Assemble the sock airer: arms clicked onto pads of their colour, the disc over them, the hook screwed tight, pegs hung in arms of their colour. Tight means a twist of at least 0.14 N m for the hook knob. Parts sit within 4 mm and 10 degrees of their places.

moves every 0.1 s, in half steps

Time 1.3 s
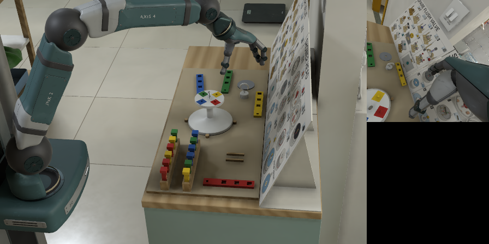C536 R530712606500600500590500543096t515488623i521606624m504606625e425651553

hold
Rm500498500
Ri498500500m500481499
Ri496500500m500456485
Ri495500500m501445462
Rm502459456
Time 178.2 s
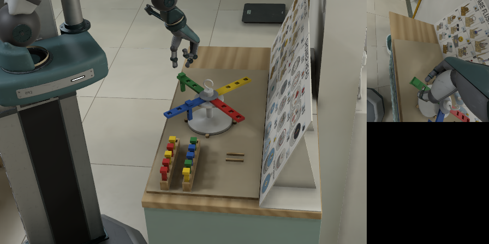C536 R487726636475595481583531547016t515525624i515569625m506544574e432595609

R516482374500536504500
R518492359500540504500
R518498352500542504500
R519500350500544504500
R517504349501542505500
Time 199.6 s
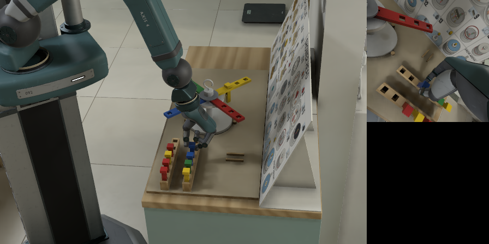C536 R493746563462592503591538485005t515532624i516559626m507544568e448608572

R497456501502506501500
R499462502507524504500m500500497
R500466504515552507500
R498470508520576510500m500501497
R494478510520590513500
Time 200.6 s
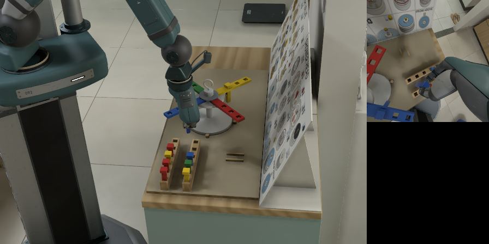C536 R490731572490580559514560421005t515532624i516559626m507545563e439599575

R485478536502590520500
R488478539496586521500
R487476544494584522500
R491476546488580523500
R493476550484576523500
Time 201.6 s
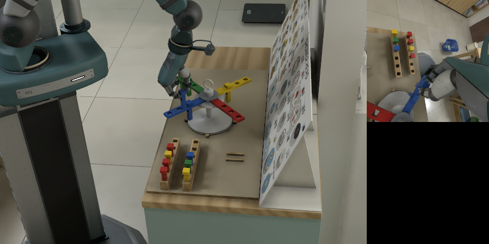C536 R487722590527591531417538459005t515532624i516559626m507545563e437595589

hold
R501500498500500500500
R499500502
R495502509500496500500
R491502515500494500500
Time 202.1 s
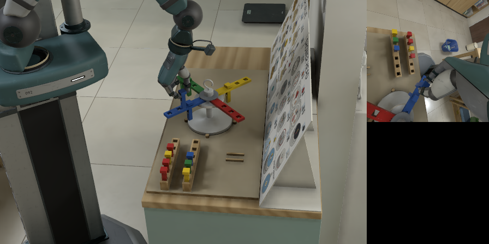C536 R487722590527591531418538458005t516532624i516560626m507545563e437595589

R489502519500492500500
R489504519500492500500
R493508512
R494510506500498500500
R495512501
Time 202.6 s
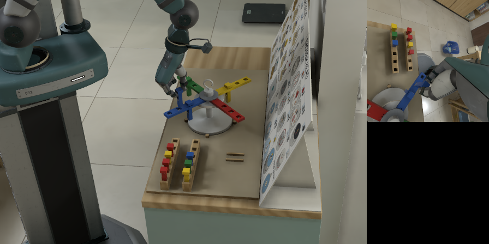C536 R485723594525591533420539454005t516532624i516560626m507545563e437595591

R495510501500498500500
R496510502
R496510502
R498514503
R499516502
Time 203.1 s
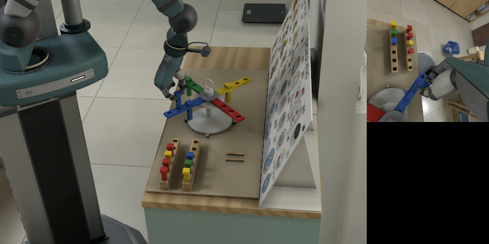C536 R484726595525591533420539454005t516532624i516560626m507545563e438596591

R501524503500498500500
R501532503
R500536504
R500534504
R499520502
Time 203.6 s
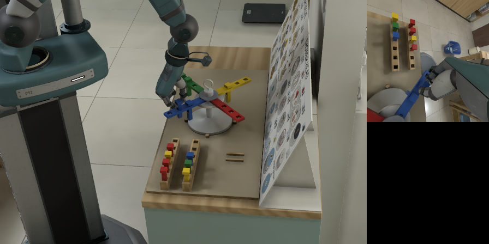C536 R484735596524591533421538453005t516533624i516560626m507545563e444601592

R500506500
hold
R500500500500498500500
hold
R500500500500500500500
Rt501507498i501493498
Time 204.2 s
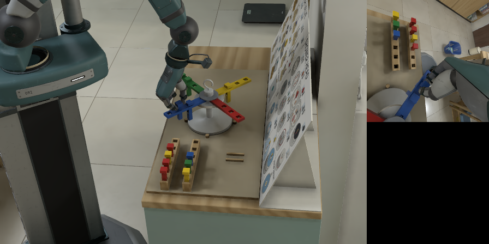C536 R484735596524591533421538453005t516532624i516560626m507545563e444602592

Rt500502499i500497499
Rt500499500i500501500
Rt500497500i500503500
Rt500495500i500505500
Rt500493500i499510500m500499505
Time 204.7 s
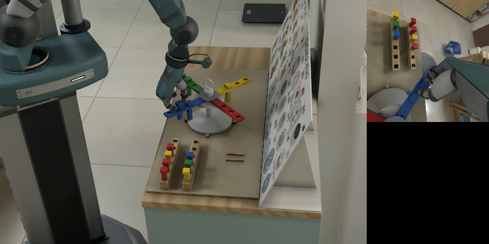C536 R484735596524591533421538453010t516528624i516562625m507545563e444601592

Rt500495500i499510500m500499504
Rt499498500i498510500m500499508
Ri498509501
Rm500501504
Rt500501500i499508501m499500502
Rm499500502
R497500498i499508501
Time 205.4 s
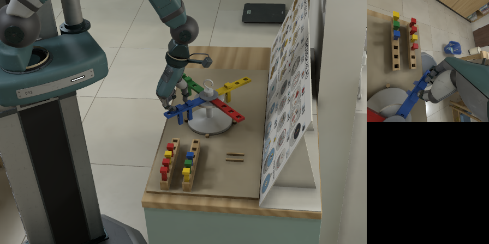C536 R484735596524591533421539453015t515525624i515568624m506543572e444601592

R497490498m500500502
R497478498501498498500
R499476490505484496500i500500501
R498480480511468493500i501495500
R498494466517448487500i501494500
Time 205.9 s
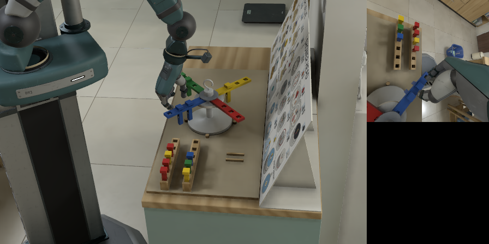C536 R483731594523589540428543446018t515525624i515573626m506543574e440598590

R496508457519430481500
R494516452518420478500
R495518455514414478500
R497518456509408477500
R497518458505406477500
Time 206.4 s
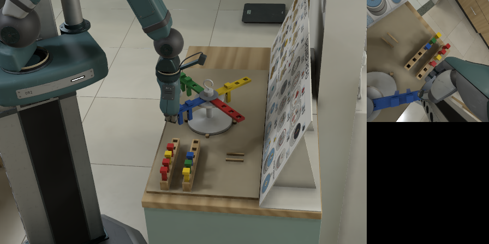C536 R482734583499579561490560421016t515525624i516569626m506543574e439597580

R496516460499404478500
R498516461494402480500
R497516463489400479500
R496514465485400482500
R495516466482402484500
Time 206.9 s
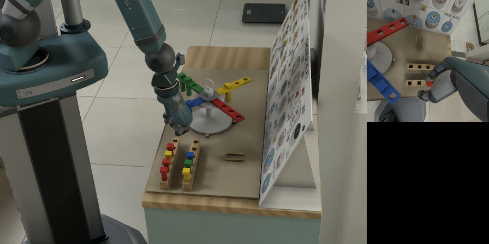C536 R480738572466586538566551445016t515525624i516569626m506543574e440599575

R493520470478408486500
R493528477481428489500
R495534485487452494500
R497538493492474498500
R499538497
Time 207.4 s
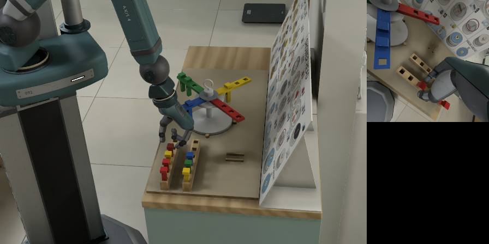C536 R478746565461592503591539484016t515525624i516569626m506543574e444604572

R498524499
hold
hold
hold
Rt500505500i500494500
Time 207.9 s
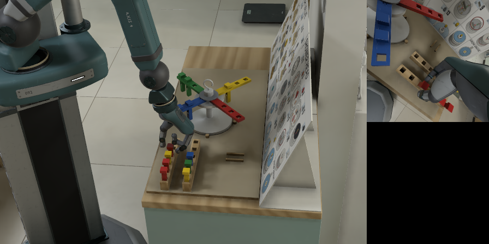C536 R478750565461592503591539485016t515526624i516569626m506543574e446606571

hold
R500500500t500505500i500494500
Rt500504500i500493500
Rt499504500i500494500
Rt499502500
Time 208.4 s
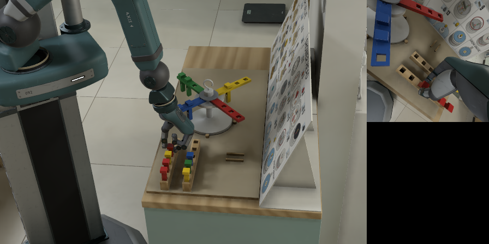C536 R478750565461592503591539485006t515531625i515561626m506543574e446606571

Rt501504498i501495498
Rt501508497i501492497m500500497
Rt502512496i502489496
Rt501511497m500500497
Rm500500497
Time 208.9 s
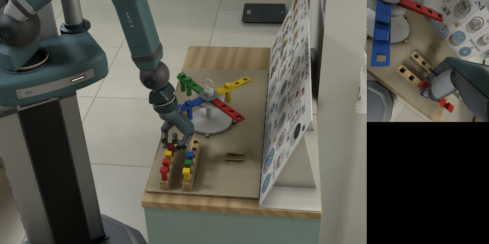C536 R478750565461592503591539485004t515532624i516559626m506544571e446606571

Rm500500497
R500496500m500500497
R500478500
R500462500m500500497
R499458502
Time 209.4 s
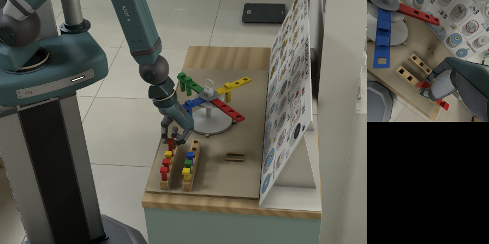C536 R478744565461592503591539485004t515532624i516559626m506544567e443603572

R502462504500498500500
R519462519499486502500m500500497
R538458537497474501500
R559456557496462500500
R572458570494454499500m500501498
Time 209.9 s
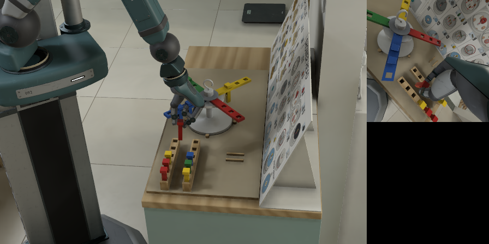C536 R488733573462592492592539504004t515532624i516559626m506544564e438597579

R578460576494452499500
R579460579494452499500
R575462576492454498500
R568464572493460496500
R556472558495470497500
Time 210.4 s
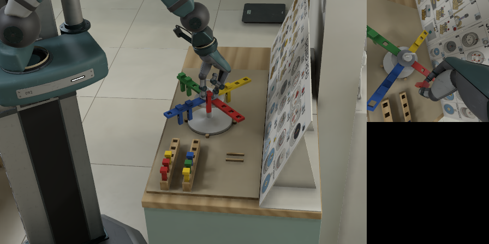C536 R508723592471592472584538538005t515532624i516559626m506545562e441598589

R538480542497478498500
R519490523
R506496509
hold
hold
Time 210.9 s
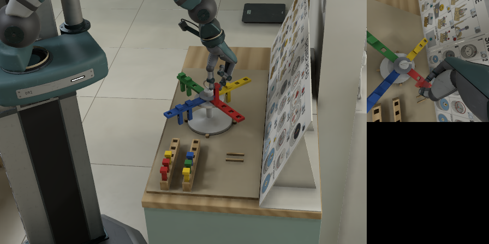C536 R512721595474591469581538544005t515532624i516559626m506545562e442599592

R506502509499496497500
R513504517500494496500
R517504522500494496500
R516504519499494497500
R511506509
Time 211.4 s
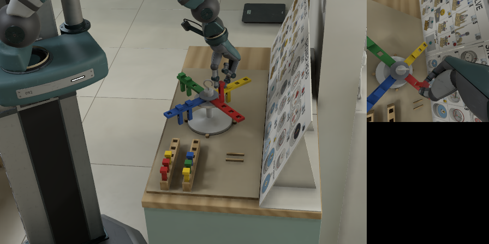C536 R515722599478592468580536548005t515532624i516559626m506545562e443601594

R506512501
R504512498
R505510496
R505510496
R504510498
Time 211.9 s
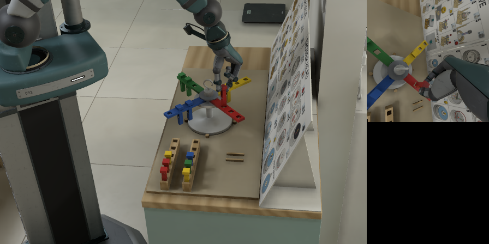C536 R517725599478592467580536547005t515532624i516559626m506545562e446603594

R501512498
R498516499501502498500
R498526496
R499532495
R500536496500500500500
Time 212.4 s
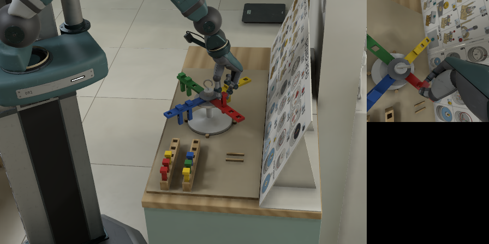C536 R517732598478592468581536547005t515532624i516559626m506545562e448606594

R500534496
R499520497
hold
hold
R500500500
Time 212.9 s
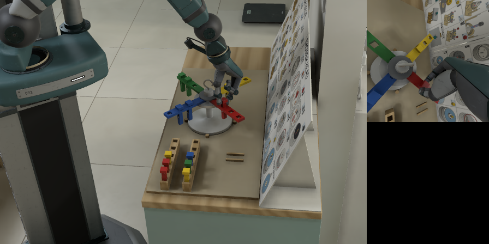C536 R517735598478592468581536547005t515532624i516559626m506545562e451608594

Rt502508498i501493498
Rt500503499i500497499
Rt500499500i500501500
Rt500497500i500503500
Rt500495500i500505500
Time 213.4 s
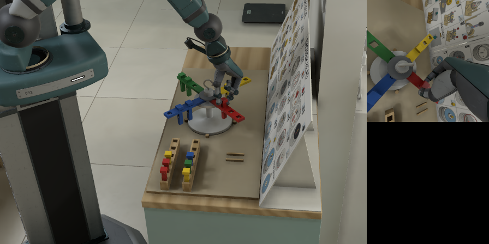C536 R517735598478592468581536547008t515530624i516561625m506545562e451608594

Rt500493500i500509500m500499505
Rt500495500i499510500m500499504
Rt500499500i499507500m500499508
Ri499501500m500499507
Ri500498500m500500506
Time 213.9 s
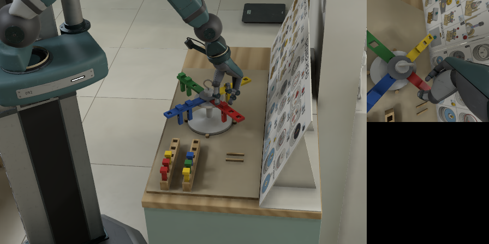C536 R517736598478592468581536547016t515525624i515570625m506543571e451608594

R500498500m500500502
R500486500m500501502
R498476496500502500500
R487476478502510501500
R475486457503520502500
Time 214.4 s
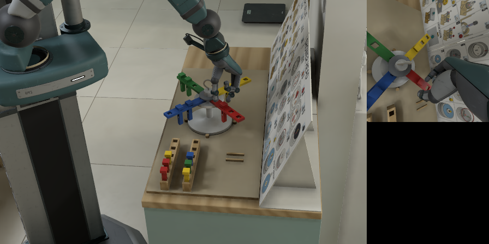C536 R515731595476592470583536543016t516526624i515569625m507544574e448606593

R461502427505532503500
R446518404507542504500
R440526391507550504500
R437530384507554504500
R437532384507554504500
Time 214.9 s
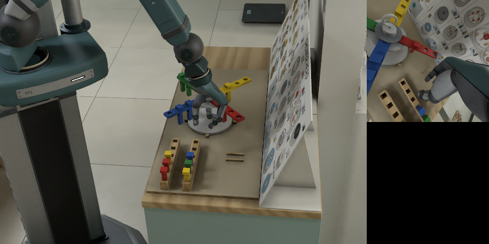C536 R500737570464593489593537507016t516526624i515569625m506544574e446603580

R441534393507550504500
R454538418505538503500
R471542445502524501500
R484544472500512500500
R496538488
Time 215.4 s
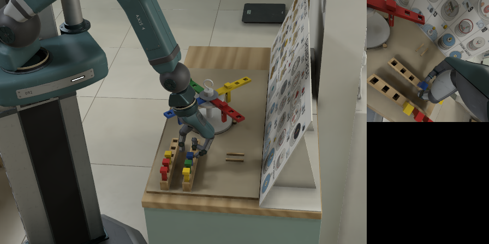C536 R491748555461592502591539484016t516526624i515569625m506544574e447608568

R498522496
R498508499
hold
R500500500500500500500
Rt500504500i500495500
hold
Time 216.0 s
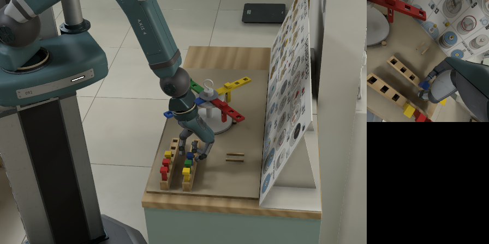C536 R491750555461592502591539484014t516526624i515568625m506544574e449610567

Ri500495500
Rt499504500i500495500
Ri500495500
Rt499503500i500495500
Rt500501500i500498499
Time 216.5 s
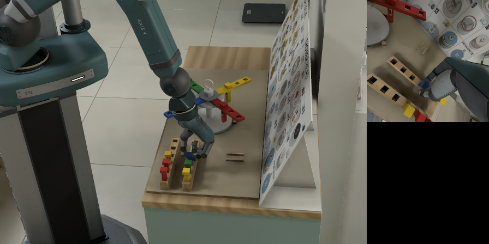C536 R491750555461592502591539485007t515530624i515561626m506544574e449610567

Rt501505499i501494498m500500499
Rt502509497i502491497m500500497
Rt501510497i501491497
R500496500t501511497i502490497m500500497
R500476500t500509498m500500497
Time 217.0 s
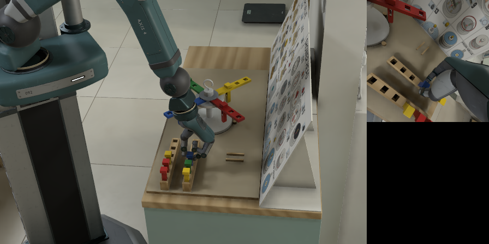C536 R492749555461592502591539484005t515532624i516560625m507544571e449610567

R498456499m500500497
R497454501502504501500i501490497m500500497
R499460502503512502500
R498464503511538505500t501509497m500500497
R493468507516566508500
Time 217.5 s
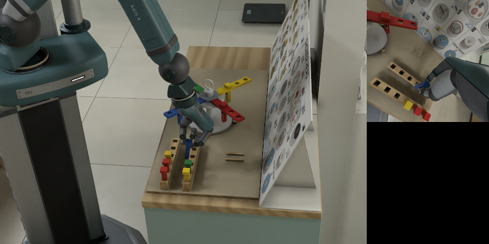C536 R491739556461591510588541474004t515532624i516558625m507544567e443603569

R488474512520586510500
R483480516520596513500t501510497m500500497
R480482521519598514500
R478482524514598516500
R476480528511596516500
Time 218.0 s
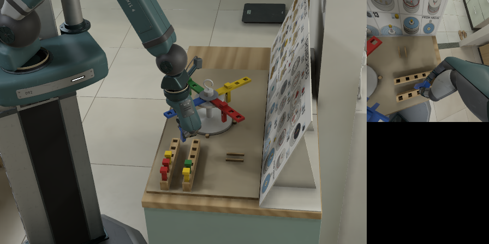C536 R487733562480582553537557426004t515532624i516558625m507544563e438599570

R475480534507594519500
R476480539505592519500
R478480543501588522500
R481478547496584521500
R484476549493582524500
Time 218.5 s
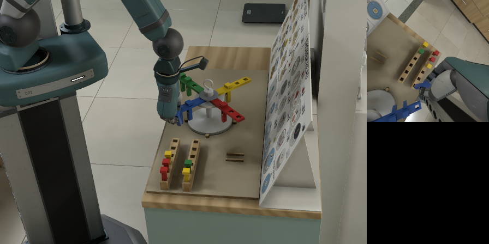C536 R483727573515581557461558428004t515532624i516558625m507544563e434594577

R487474553488578523500
R490476550485570521500
R491480541485554517500
R495486527489538514500
R499492513493520507500
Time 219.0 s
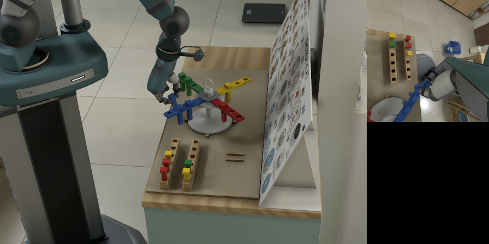C536 R480722584528590534419541458004t515532624i516558625m507544563e433592586

hold
hold
R500500496502500501500t502510498i501492498m500501500
hold
R500500500500500500500
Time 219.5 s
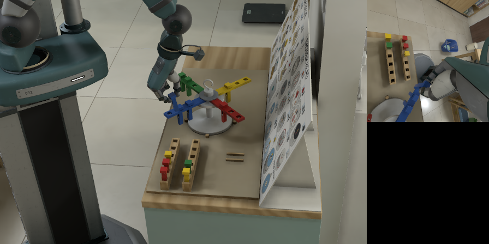C536 R481721585527591533417539460004t516533624i516559625m507545563e433593586

R499500502500500500500
R496504507499500509500
R494506513498500518500
R494506517499500521500
R493506515498500518500
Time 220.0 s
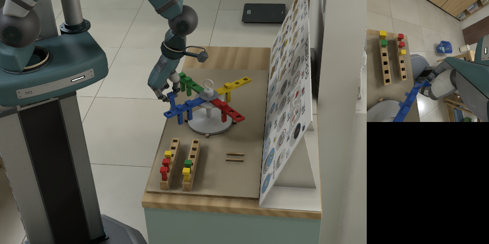C536 R479722587518593532414530460003t516534624i516558625m507545563e437595587

R492510509500500512500
R492514505500498504500
R493512503
R493510503
R493510503500498500500
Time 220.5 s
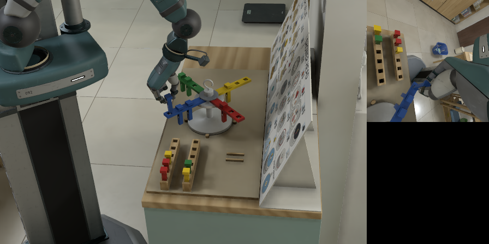C536 R477725589513594532413526459001t516535624i516557625m507545563e440597588

R495512504t500509497i501490497
R498512503
R501516503
R502522504
R501532505500498500500
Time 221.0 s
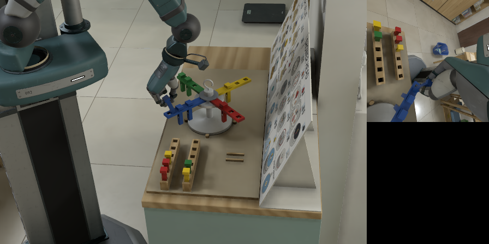C536 R477729590513594532413526458001t515535624i516557625m507545563e442600589

R500536507
R501536505501498498500
R504530505501498498500
hold
R512524507
